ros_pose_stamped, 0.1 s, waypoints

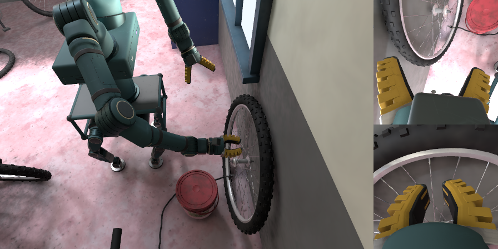R 580 -436 562, 99 0 -14, -3 -97 -22, 21. L 461 -171 715, 39 -42 -82, -92 -12 -37, 81. Camera 432 -958 1388, -5 62 -78, 99 -4 -9
right_pose: {position: {x: 0.5805, y: -0.4362, z: 0.5615}, orientation: {x: -0.751, y: 0.086, z: -0.651, w: 0.073}}
right_gripper: {position: 0.0207}
left_pose: {position: {x: 0.4608, y: -0.1709, z: 0.7153}, orientation: {x: 0.688, y: -0.662, z: 0.297, w: 0.018}}
left_gripper: {position: 0.0806}

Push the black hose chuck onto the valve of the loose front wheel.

right_pose: {position: {x: 0.5432, y: -0.4359, z: 0.5626}, orientation: {x: -0.745, y: 0.084, z: -0.657, w: 0.075}}
right_gripper: {position: 0.0190}
left_pose: {position: {x: 0.4603, y: -0.1707, z: 0.7146}, orientation: {x: 0.687, y: -0.664, z: 0.294, w: 0.017}}
left_gripper: {position: 0.0793}
